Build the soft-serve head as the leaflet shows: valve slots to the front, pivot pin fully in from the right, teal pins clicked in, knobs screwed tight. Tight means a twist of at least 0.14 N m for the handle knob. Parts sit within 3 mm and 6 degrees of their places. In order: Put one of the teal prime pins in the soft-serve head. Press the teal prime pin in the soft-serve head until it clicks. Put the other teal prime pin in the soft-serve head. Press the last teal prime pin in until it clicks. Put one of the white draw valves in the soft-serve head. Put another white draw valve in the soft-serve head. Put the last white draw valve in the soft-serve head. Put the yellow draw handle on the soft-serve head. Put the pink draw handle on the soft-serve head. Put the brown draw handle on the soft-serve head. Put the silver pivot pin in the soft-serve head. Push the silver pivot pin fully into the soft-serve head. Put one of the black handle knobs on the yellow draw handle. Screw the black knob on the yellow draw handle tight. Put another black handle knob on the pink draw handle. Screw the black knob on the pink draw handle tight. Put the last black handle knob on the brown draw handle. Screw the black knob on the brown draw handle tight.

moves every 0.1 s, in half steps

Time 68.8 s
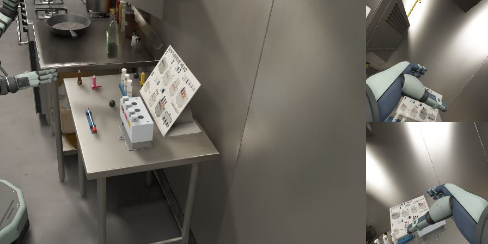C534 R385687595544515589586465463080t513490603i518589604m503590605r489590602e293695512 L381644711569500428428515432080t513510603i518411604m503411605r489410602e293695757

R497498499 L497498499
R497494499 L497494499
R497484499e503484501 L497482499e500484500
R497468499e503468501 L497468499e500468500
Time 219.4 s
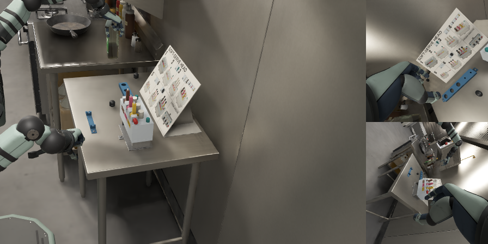C534 R433708509527592527495473596028t513511604i513567606m505537562r492534555e372696453 L437685695500600500406500466029t513489604i512432606m506463562r492466555e350648675

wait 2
L496498502
R497498504 L496500505
hold
L495500503
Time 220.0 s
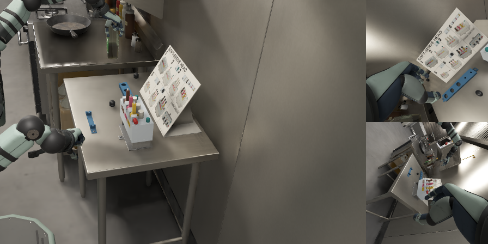C534 R433708509527592527495473596028t513511604i513567606m505537562r492534555e372696453 L437685695500600500406500465029t513489604i512432606m506463562r492466555e350648675

hold
hold
B501501500
B507505500
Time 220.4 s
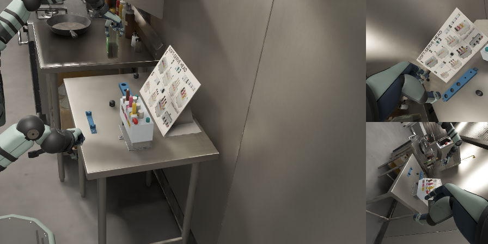C534 R433708509527592527495473596028t513511604i513567606m505537562r492534555e372696453 L437685696500600500406500465029t513489604i512432606m506463562r492466555e350648676

R496498502 B515512500
B525519500
B533525500
B541531499
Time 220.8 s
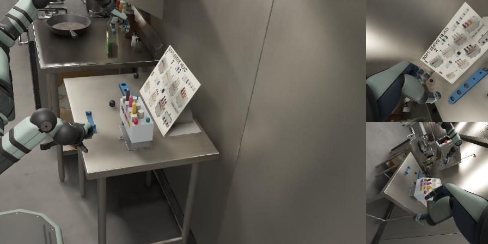C534 R440708522527592527495473596028t513511604i513567606m505537562r492534555e378696463 L444685708500600500406500465029t513489604i512432606m506463562r492466555e357648686

B546535499
B550538499
B552540500
B553541500
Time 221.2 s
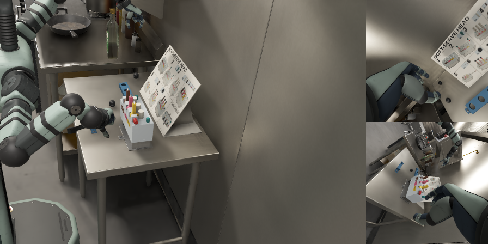C534 R453708542527592527496473596028t513511604i513567606m505537562r492534555e392696486 L457685728500600500406500466029t513489604i512432606m506463562r492466555e371648708

B552540499
B550538499
B546535500
B540530500
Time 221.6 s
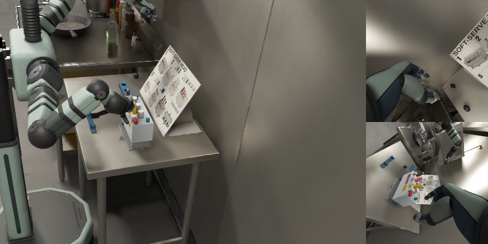C534 R469708567527592527496473596028t513511604i513567606m505537562r492534555e406696508 L473685754500600500406500466029t513489604i512432606m506463562r492466555e385648731

B532525499
B524519499
B515512500
hold
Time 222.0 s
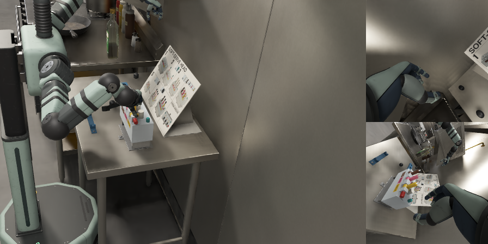C534 R474708577527592527496473596028t513511604i513567606m505537562r492534555e413696520 L479685764500600500406500466029t513489604i512432606m506463562r492466555e392647743

hold
hold
Li500499500m500500501 B500500500
Lt500505501i502493501m499499510
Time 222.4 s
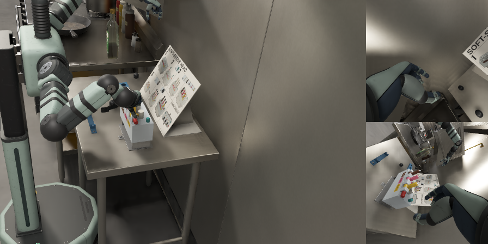C534 R474708575527592528496473596028t513511604i513567606m505537562r492534555e413696520 L479684762501600500406501466029t513489604i512432606m506463562r492466555e392647743

Lt500512501i504486501m498489529
Lt500518499i505484499m499463540
Lt500517498i505485498m500451533
Li504492498m501458516
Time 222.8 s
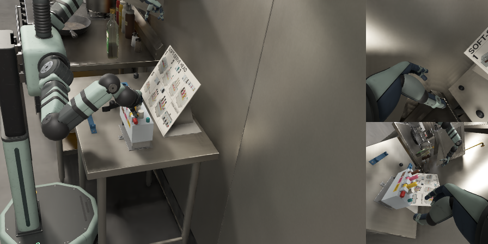C534 R474708576527592527496473596028t513511604i513567606m505537562r492534555e413696520 L479685763500600500406500466074t512508604i518416606m504426606r492466555e392648743

Lm502476502
hold
hold
L504516511t500497501i500504501m500503500
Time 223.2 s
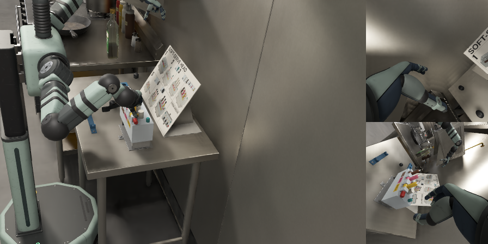C534 R474708576527592527496473596028t513511604i513567606m505537562r492534555e413696520 L479685763500600500406500466080t512511603i520411604m506411605r492466555e392648743

L512532518t500493501i500508501m500507500
L529556516t500490501i500511501m500510500
L545574507t500489501i500511500m500511500
L544590505t500490500i500503500m500506500
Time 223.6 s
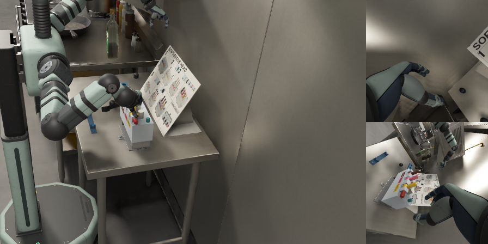C534 R474708576527592527496473596028t513511604i513567606m505537562r492534555e413696520 L487698765500600500406500466064t512500605i520424606m506422605r492466555e398653743

L534600504t500496500i500503500m500505500
L519604506t500496500i500502500m500504500
L507606505t501490500i500506500m500506499
L503608505t500499500i500499500m500501500
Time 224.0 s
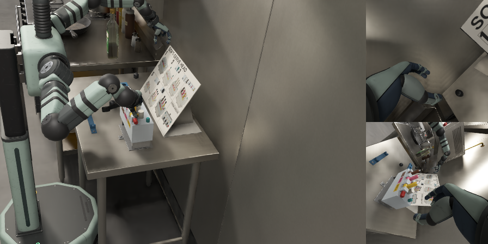C534 R474708576527592527496473596028t513511604i513567606m505537562r492534555e413696520 L491721766500600500406500466051t513492605i520427606m505428605r492466555e401663746

L503608505t500499500i500499500m500501500e511562517
L505608504t500504500i500499500m500499501
L506608506t500502500
L506604506
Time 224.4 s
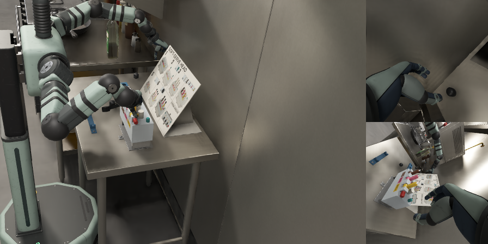C534 R474708576527592527496473596028t513511604i513567606m505537562r492534555e413696520 L493744767500600500406500466055t513494605i520426606m505427606r492466555e403676749

L505594504
L502574504
L501550502502500499500
L500524500
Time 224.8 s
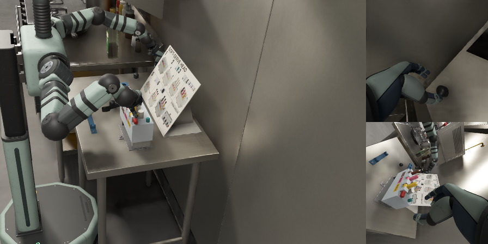C534 R474708576527592527496473596028t513511604i513567606m505537562r492534555e413696520 L494759768500600501406500466055t513494605i520426606m505427606r492466555e406684748

hold
hold
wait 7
L498498501
hold
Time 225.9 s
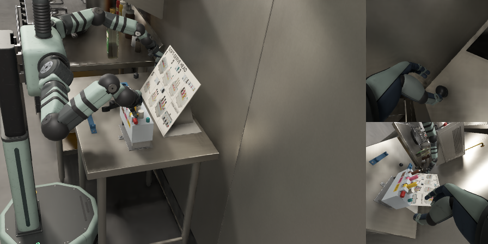C534 R474708576527592527496473596028t513511604i513567606m505537562r492534555e413696520 L494759768500600501406500466055t513494605i520426606m505427606r492466555e407685748

hold
hold
L490514503t500498500i500502500m500504500
L485526506t500496500i500503500m500505500
L483536507i500503500m500505500
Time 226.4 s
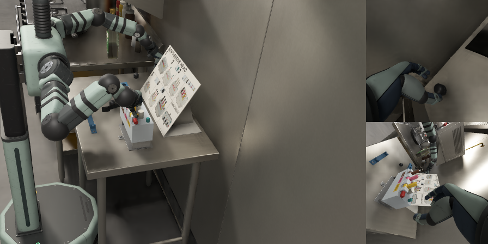C534 R474708576527592527496473596028t513511604i513567606m505537562r492534555e413696520 L493762769500600501406500466051t513493605i519428606m505430606r492466555e406686748

L487536505t500496500i500503500m500506500
L490534503t500496500i500504500m500506500
L496528502t500496500m500506500
L499516498t500496500i500504500m500506500
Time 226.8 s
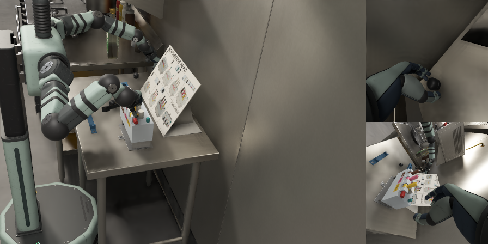C534 R474708576527592527496473596028t513511604i513567606m505537562r492534555e413696520 L492769769500600501406500466041t513488605i519432606m505437606r492466555e406690748

L497506499t500496500i500505500m500506500
Lt500496500i500505500m500506500
Lt500496500i500506500m500506500
Lt500495500i500506500m500506500
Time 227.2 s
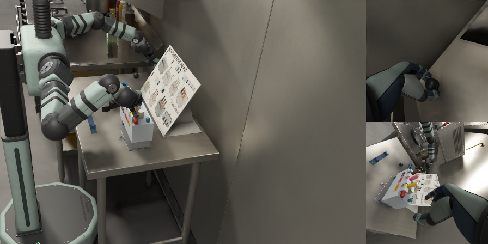C534 R474708576527592527496473596028t513511604i513567606m505537562r492534555e413696520 L492770769500600501406500466031t513484605i519437606m505444606r492466555e406691748

Lt500495500i500506500m500507500
Lt499500500i500506500m500502499
Li500507500
Li500507499
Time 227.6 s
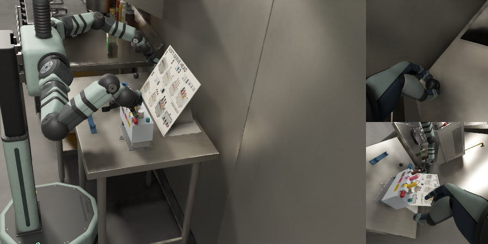C534 R474708576527592527496473596028t513511604i513567606m505537562r492534555e413696520 L492770769500600501406500466026t513484605i519444606m505446606r492466555e406691748

Li500507499
Lt501493499i500502499m500502499
Lt502485497i500504499m500505498r500500499
L497496499r500500497
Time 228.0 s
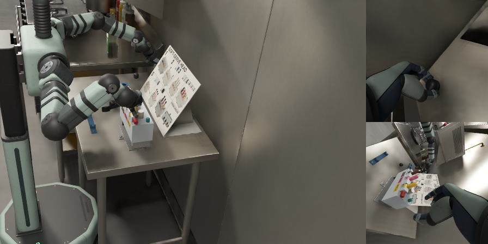C534 R474708576527592527496473596028t513511604i513567606m505537562r492534555e413696520 L492770769500600501406500466023t512483605i520447606m506447605r492466555e406691748

L498478496t501486497i499506498m499506498
L500456491500498500500t501486497i498507497e497484506
L503432476500496500500i498508497m499507497r500500498e495466503
L507414462500492500500r500500498e503454496
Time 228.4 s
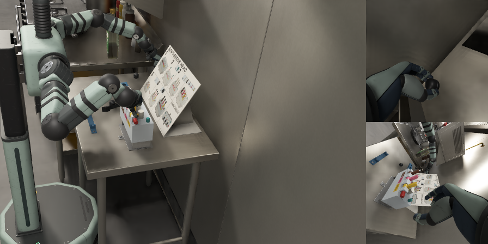C534 R474708576527592527496473596028t513511604i513567606m505537562r492534555e413696520 L492762767500600501407500465022t512482605i520447605m505447605r492466552e405687749

L509402454500490500500t502485497m500507497r500500498
L509400450500490500500r500500498
L507400450500492500500t502484497i499508498r500500498
L505400451500492500500t501484496r500500498
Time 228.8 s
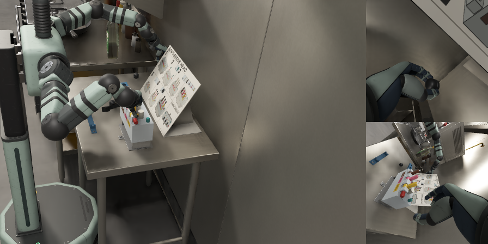C534 R474708576527592527496473596028t513511604i513567606m505537562r492534555e413696520 L494744758500600501409501459022t513482605i520447605m505447605r492466550e406674747

L499398453498490501500
L491398455500490500500t501483496i499509497m500508497r500499499
L480398456500490500500
L472400458501490502500t501482496i499510497
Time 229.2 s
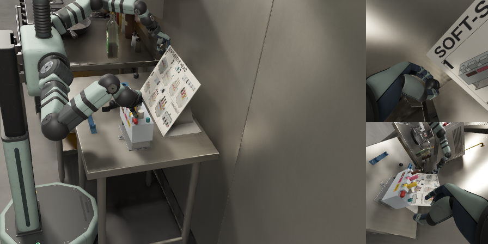C534 R474708576527592527496473596028t513511604i513567606m505537562r492534555e413696520 L494720746501600501412501452022t513482605i520447605m505447605r492465548e406662742

L467402457500492500500t501482495r500499499
L461408453500492500500
L444424448500490500500i498509497e470434475
L429442441498490501500e458426473
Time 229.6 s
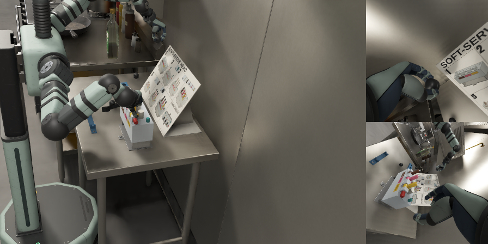C534 R474708576527592527496473596028t513511604i513567606m505537562r492534555e413696520 L486701736501600501416501446022t512482604i521447605m505447605r492465547e401649737

L422458440499490503500e451428472
L424468444501492502500e453436469
L437476457500492500500e459448470
L457484471e470464475
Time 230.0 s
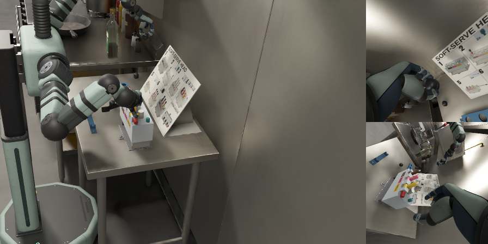C534 R474708576527592527496473596028t513511604i513567606m505537562r492534555e413696520 L471693724501600501420501441022t512482604i520447605m505447605r492465547e390635732

L479492486
L492498498
hold
hold
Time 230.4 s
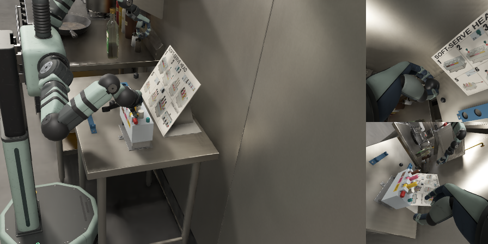C534 R474708576527592527496473596028t513511604i513567606m505537562r492534555e413696520 L468692722500600501420501440022t512482604i520447605m505447605r492465547e388633730

hold
B499496498
B497487493
B494477489
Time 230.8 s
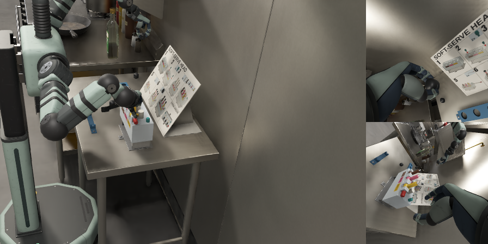C534 R474708574527592527497473596028t513511604i513567606m505537562r492534555e412696518 L469693720500600500419500441022t512482604i520447605m505447605r492465547e389633728

B491468485
B488460481
B486452477
B485447474
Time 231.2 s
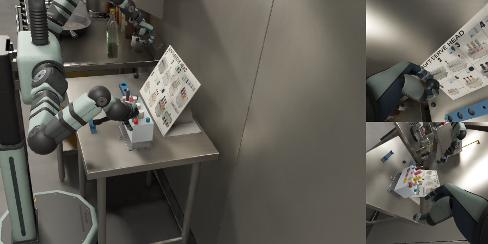C534 R472708550529592525502473596028t513511604i513567606m505537562r492534555e407696498 L475692696500600500416501445022t512482604i520447605m505447605r492465547e395633709

B483444472
Lt503482496i498510497m500509496r499499500 B482442471
B482440471
B483441472
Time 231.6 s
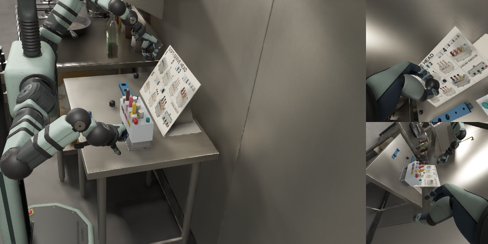C534 R466708520530592523509473596028t513511604i513567606m505537562r492534555e397696469 L480692665500600501412501452022t513482605i520447605m506447605r491464547e403633680

B483443473
B484447474
B486452476
B488459480
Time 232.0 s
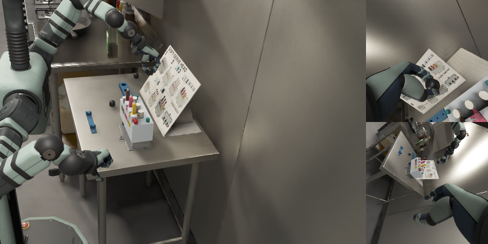C534 R457708483532592521517473595028t513511604i513567606m505537562r492534555e385696443 L484692626500600501409501460022t513482605i520447606m506448605r491464547e407633653

B491467484
B493476488
B496485493
hold
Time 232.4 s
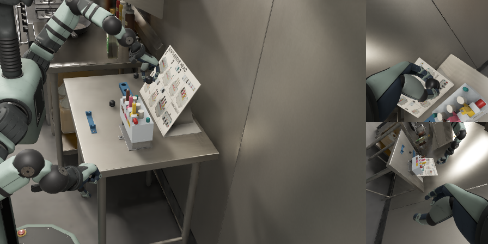C534 R452708468533592520521473594028t513511604i513567606m505537562r492534555e379696430 L484692610500600501407501463022t513482605i520447606m506448605r491464547e409633640

hold
L497502506t501481495 B500500500
L488510500e496494493
L477522492e491492496
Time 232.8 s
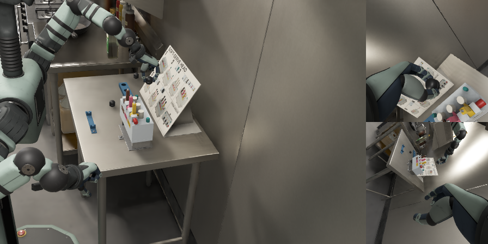C534 R452708469533592519521473594028t513511604i513567606m505537562r492534555e379696430 L484694611500600500407500463022t513482605i520447606m506448605r491464547e408633640

L465538490e492498507
L459554495
L456560499498502501500
L457558501
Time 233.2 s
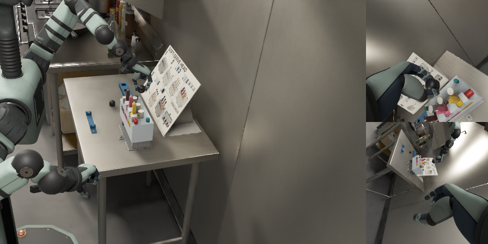C534 R452708468533592519521473594028t513511604i513567606m505537562r492534555e379696430 L477702609501600501407501463022t513482605i520447606m506448605r491464547e407633642

L465544499
L476528497
L485514497
hold
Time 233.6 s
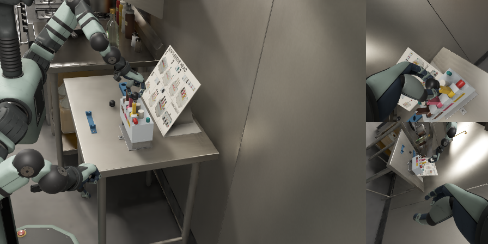C534 R452708468533592519521473594028t513511604i513567606m505537562r492534555e379696430 L471711608500600500407500464022t513482605i520447606m506448605r491464547e408634643

hold
hold
hold
hold
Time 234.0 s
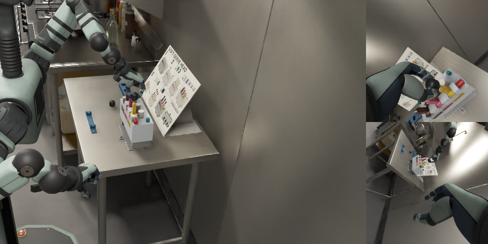C534 R452708468533592519521473594028t513511604i513567606m505537562r492534555e379696430 L471711608500600500407500464022t513482605i520447606m506448605r491464547e408635643

hold
L498508508
L499516514
L498520513
L497518506
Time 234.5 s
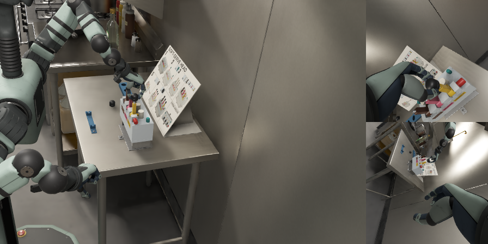C534 R452708468533592519521473594028t513511604i513567606m505537562r492534555e379696430 L471714610500600500407500464022t513482605i520447606m506448605r491464547e409636644

L496516500
L495514498
hold
hold
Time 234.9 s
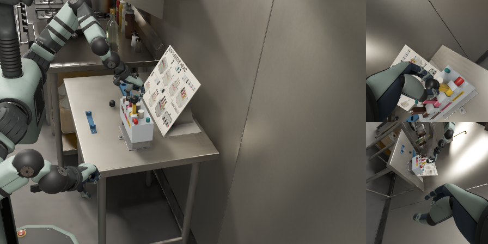C534 R452708468533592519521473594028t513511604i513567606m505537562r492534555e379696430 L470716609500600500407500464022t513482605i520447606m506448605r491464547e410636644

hold
Lt500482495i499509497m499508497
hold
hold
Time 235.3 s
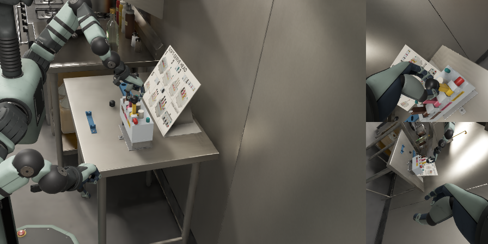C534 R452708468533592519521473594028t513511604i513567606m505537562r492534555e379696430 L470716609500600500407500464022t513482604i520447605m505448605r491464547e410637644

hold
L496504502501544502500
L496506502501588502500
L496506505498606501500e452574613
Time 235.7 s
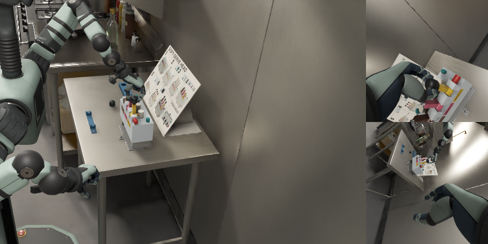C534 R452708468533592520521473594028t513511604i513567606m505537562r492534555e379696430 L470716609500600501400500493022t512482604i520448605m505448605r491464547e405641654

L496504505498610501500
L498504501498612501500
L499504498500614500500
L497504499500614500500
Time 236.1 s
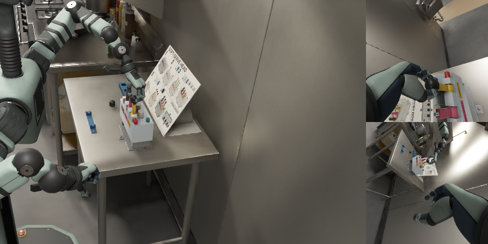C534 R452708469533592519521473594028t513511604i513567606m505537562r492534555e379696430 L470716609500600500419499559022t512482604i520447605m505448605r491464547e400653667

L496504500498612501500
L495504503498612501500
L495504503498612501500
L495504503498612501500
